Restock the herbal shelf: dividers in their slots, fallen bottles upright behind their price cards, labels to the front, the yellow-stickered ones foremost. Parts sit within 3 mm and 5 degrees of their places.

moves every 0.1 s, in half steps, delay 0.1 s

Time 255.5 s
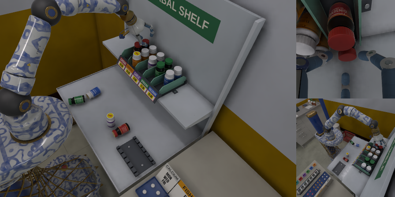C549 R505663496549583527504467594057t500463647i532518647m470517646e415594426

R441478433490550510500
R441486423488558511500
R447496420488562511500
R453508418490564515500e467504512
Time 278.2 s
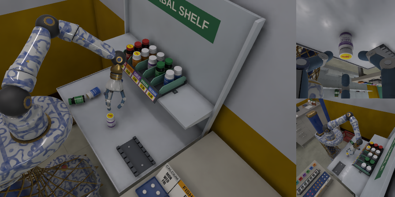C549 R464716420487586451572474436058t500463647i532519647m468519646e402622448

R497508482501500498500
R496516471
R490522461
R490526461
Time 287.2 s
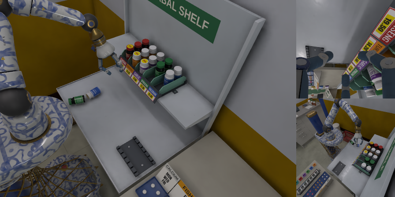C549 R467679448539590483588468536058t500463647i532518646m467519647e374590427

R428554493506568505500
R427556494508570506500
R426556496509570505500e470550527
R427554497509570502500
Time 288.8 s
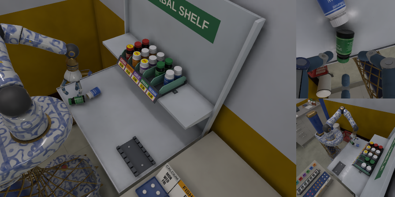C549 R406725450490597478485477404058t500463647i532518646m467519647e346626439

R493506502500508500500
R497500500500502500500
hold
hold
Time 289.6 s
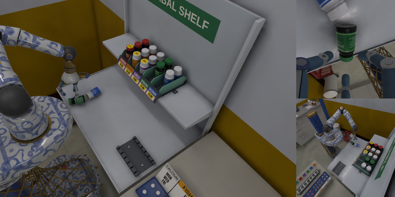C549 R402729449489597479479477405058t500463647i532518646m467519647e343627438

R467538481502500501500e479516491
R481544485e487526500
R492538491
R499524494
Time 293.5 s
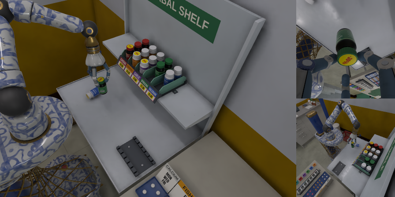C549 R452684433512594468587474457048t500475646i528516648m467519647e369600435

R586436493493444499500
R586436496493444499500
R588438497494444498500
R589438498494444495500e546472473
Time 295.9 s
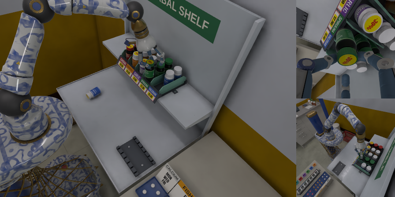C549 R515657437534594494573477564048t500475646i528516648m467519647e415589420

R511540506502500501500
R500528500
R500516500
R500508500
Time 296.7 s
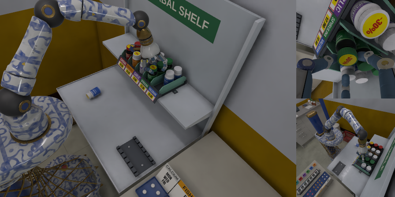C549 R518667439533594495574478563048t500475646i528516648m467519647e420593423

Rt500499500i499499500
Ri501500500m499500500
Rt500500499i502500500m499501500
Rt500499500i502501500m498501500
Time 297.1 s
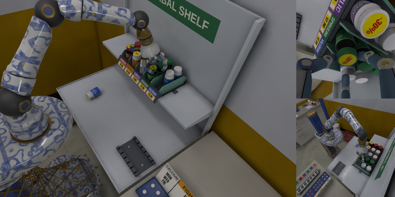C549 R518667439533594495574478563050t500474646i530517648m467519647e420593423

Rt500498500i502501500m497502500
Rt500497500i503501500
Rt500496500m499500500
Rt500494500i500500499m502499500
Rm503498500
Rt500497501i498499499m504498500
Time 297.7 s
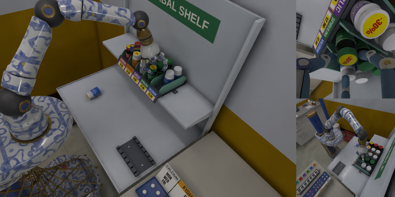C549 R518667439533594495574478563057t500468646i532519648m465520646e420593423

Rm504498500
hold
R499498502t500498500i501501500m499500500
R496488502m499501500
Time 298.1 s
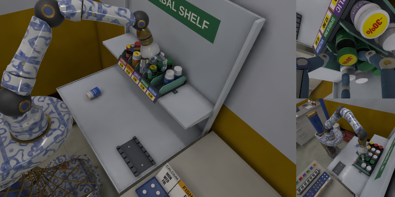C549 R518667439533594495574478563055t500465647i531518647m469518646e420593423

R489478501500502500500
R473478498500510500500t500499500e472490506
R451484496500520500500
R424498498498532499500
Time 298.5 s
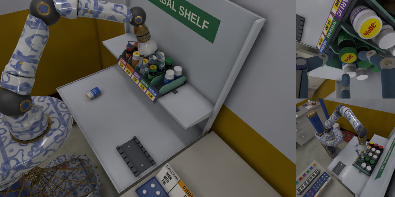C549 R514663439533594493577477559057t500463647i532519647m468519647e417592423

R406510495497544500500
R397524496499552502500
R396540500499556502500e424518533
R401552507496556502500
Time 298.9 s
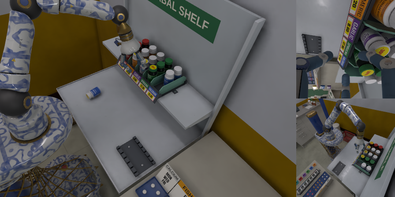C549 R493666439529594483593477530058t500463647i532519647m468519647e401589426

R405562515496556505500
R411568520497556503500
R415572521497556503500
R420574525499554504500
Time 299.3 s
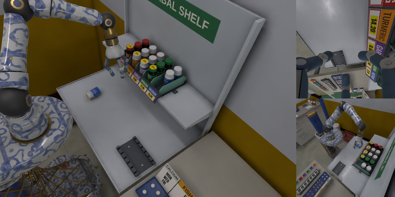C549 R472680442518594471597478489058t500463647i532519647m468519647e387597435

R423578528499554504500e475556537
R425576529499554504500e478556533
R426574530500554503500e483552527
R428576531502556504500e485550524
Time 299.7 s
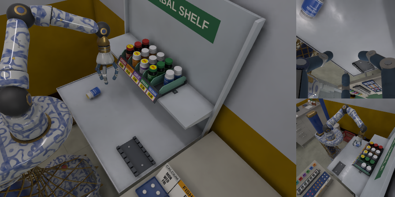C549 R455697449503594465584479451058t500463647i532519647m468519647e381609443

R428576534502556504500
R428576537502558504500
R431574537502556504500
R442566533502550504500
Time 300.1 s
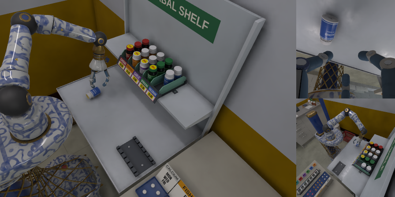C549 R438714457487594468556480419058t500463647i532519647m468519647e378620448

R453556529502542501500
R467538522502530501500
R479522514503518503500e495516503
R492510506e496510502
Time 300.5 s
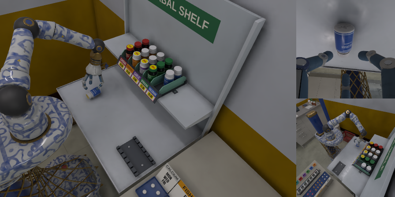C549 R429725463477594474531481407058t500463647i532519647m468519647e377627450

R499502502500502500500e500500500
Re500498500
hold
R500500497
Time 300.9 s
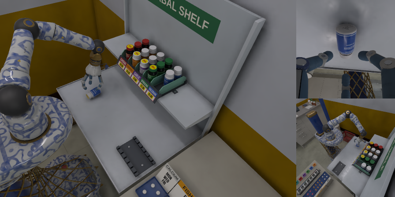C549 R428726463477594474529482406058t500463647i532519647m468519647e377629451

R495506493
R487512487
R476522475503500500500
R471532466
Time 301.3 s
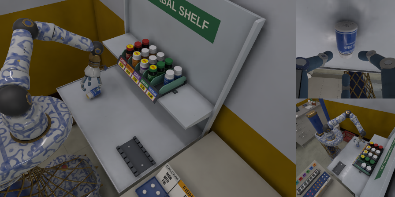C549 R426728461477594475529482406058t500463647i532519647m468519647e376629451

R476538470
R484542482
R492538491
R500526497e499522504
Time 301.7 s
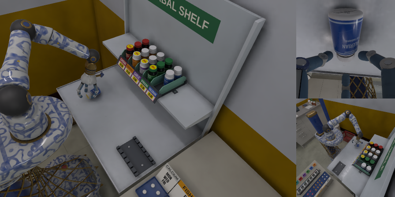C549 R421737456477594475529483406058t500463647i532519647m468519647e373630450

R500514500
hold
hold
hold
Rt500503500i498498500
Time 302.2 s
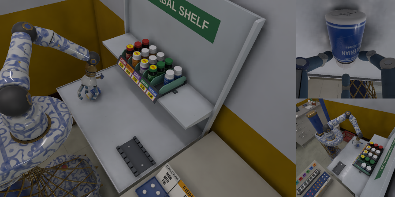C549 R421739456477594475529483406058t500463647i532519647m468519647e373633451

hold
Rt500503500i498498500
Rt500503500i498499500
Rt500503500i497499500
Rt500503500
Rt500503500i497499500
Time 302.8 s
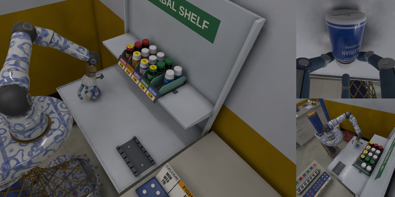C549 R421739456477594476529483406051t500469647i528516647m468519647e373633451

Rt500504500i498498500
Rt500504500i497498500
Rt500504500
Rt500504499i497497499
Rt500505499i497496499
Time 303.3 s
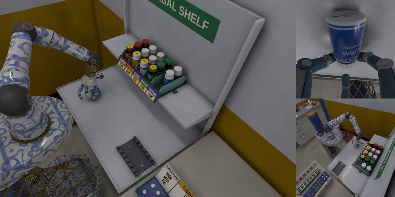C549 R421739456477594476529483406048t500472647i526516647m468519647e373633451

R501498498t500506498i497495499
R500486500
R503472500t500506498
R511458496500490500500
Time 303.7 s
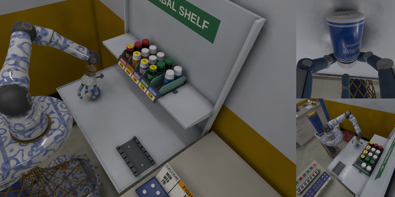C549 R421737456477594476529483406047t500474647i527516648m468519647e372632451

R523446488497476500500
R541436479496458502500
R554430472494444501500e504472493
R562432468494436501500e499474492
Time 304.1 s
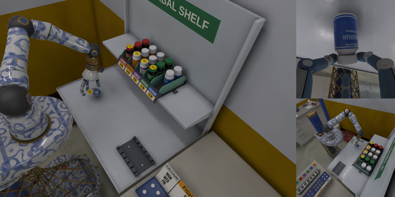C549 R428725452483594469551482416047t500474647i527517648m468519647e373625449

R565432468493432499500
R567434469493432499500
R567434469491430498500
R567436469493430496500
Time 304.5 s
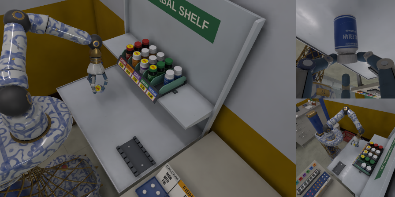C549 R443710444500592461586479453047t500474647i527517648m468519647e374617446

R567436472494430495500
R567436469494430495500e494450469
R565436471494430495500e496446463
R565436471497430495500e504436454
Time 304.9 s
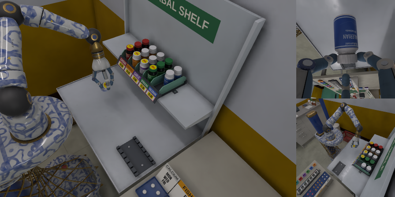C549 R458696437524590463597476504047t500474647i527517648m468519647e373606440

R564436469497432495500
R564436469496432492500
R564436469499432492500
R564438469498432493500
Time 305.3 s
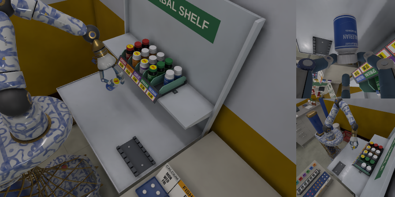C549 R473682431543588479581474553047t500474647i527517648m468519647e376590428

R565436468499430492500
R565438471501430493500
R564444472501432496500
R563448477502436494500
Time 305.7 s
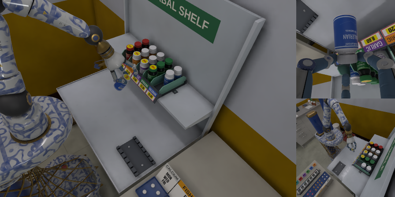C549 R487668425551586504541471586047t500474647i528517648m468519647e388573403

R561448480502438494500e550484420
R560452484504438495500e543496463
R562458491504436495500
R568462493504434495500
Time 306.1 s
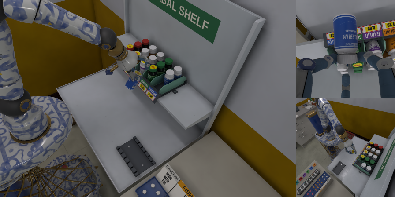C549 R500658422545584529496469595047t500474647i528517648m468519647e400568385

R572464500505432497500
R571470504507436498500
R562484509507450498500
R548496511504466498500
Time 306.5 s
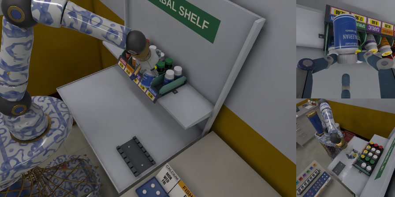C549 R515650422527582550453466581047t500474647i528517648m468519647e417574389

R531506513503484500500
R517510511
hold
hold
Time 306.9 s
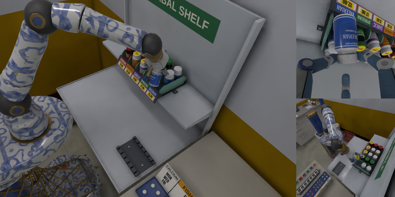C549 R521651425521581554444465575047t500474647i528517648m468519647e429580391

hold
hold
R497498497493500502500
R491496495486498507500
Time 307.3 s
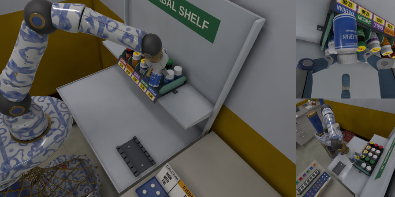C549 R521651425521582554444465575047t500474647i528517648m468519647e429580391

R482494493474498513500
R476492488462498518500
R467490483451496525500
R462490480442496530500
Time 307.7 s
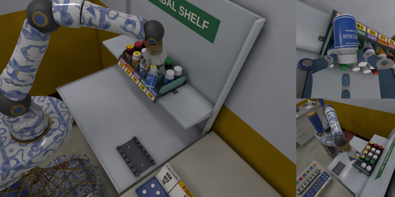C549 R516650422510593534446477581047t500474647i528517648m468519647e429581395

R461490478439496530500
R459492477439494530500
R465496479446496528500
R471498482455498523500
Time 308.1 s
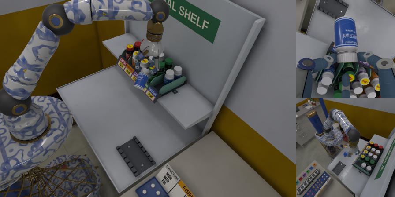C549 R507648416488599491446501584047t500474647i528517648m468519647e434589405

R477498487468498517500
R485498493481498510500
R494500495491498505500
R498500499
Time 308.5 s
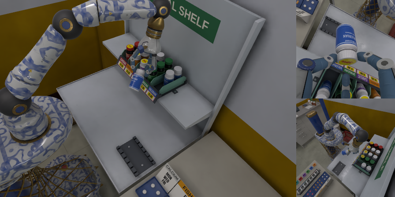C549 R503648413478593471444512582047t500474647i528517648m468519647e438596410

R503500503504500498500e497500503
R509500505514502493500e491490495
R518500510530502486500e482470480
R525500513543502479500
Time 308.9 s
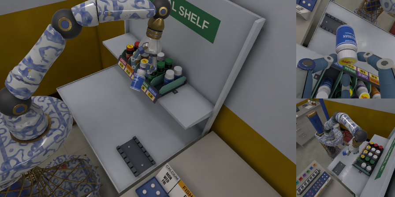C549 R504648414481596478445508583047t500474647i528517648m468519647e437596410

R532502518553504473500
R536504522564506469500
R538506520566506466500
R537506518566506466500
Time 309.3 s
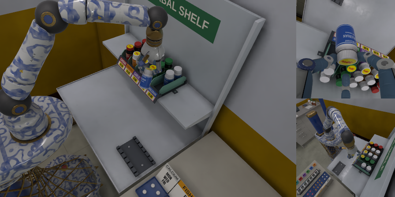C549 R512650420502598520446484583047t500474647i528517648m468519647e431585401

R533506517558504470500
R528506513549504475500
R519504508536504481500
R512502505521504486500
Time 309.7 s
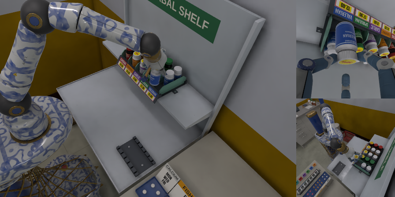C549 R520651424522580556443464574047t500474647i528516648m468519647e427579390

R506502502511502493500
R502500501
hold
hold
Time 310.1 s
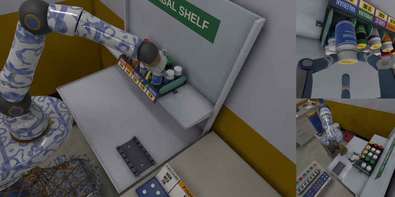C549 R521651425526575561443461572047t500474647i528516648m468519647e427578387

R505506504499500502500
R509516508
R517528511496500502500e518518520
R520534514
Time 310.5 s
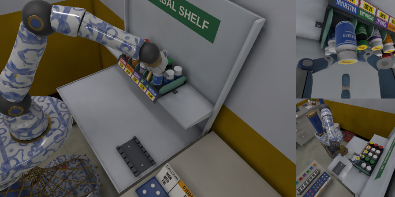C549 R522654426525575561443461572047t500474647i528516648m468519647e429579388

R520542516497502500500
R517546511
R509540508
R503532503501500498500
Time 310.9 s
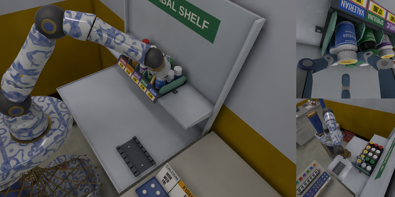C549 R526663429525577559444462573047t500474647i528516648m468519647e434584392

R498522499
R498512499
hold
R500500500
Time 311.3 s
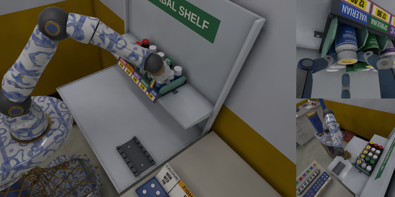C549 R526668429526576559443462573047t500475646i528517648m468519647e436586392

R500500500
hold
Rt500499500i497498499
Ri499499500
Ri501500500
Rm499501500
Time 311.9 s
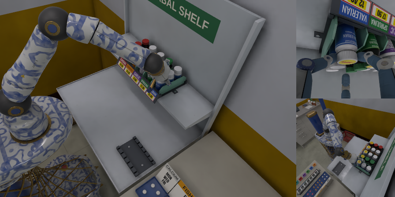C549 R526668429526576559443462573048t500473647i528517648m468519647e436586392

Rt500499500i502501500m498501500
Rt500497500i503501500m497502500
Rt500492500i505502499m494503500
Rt500491500m496502500
Ri502500499m499500500
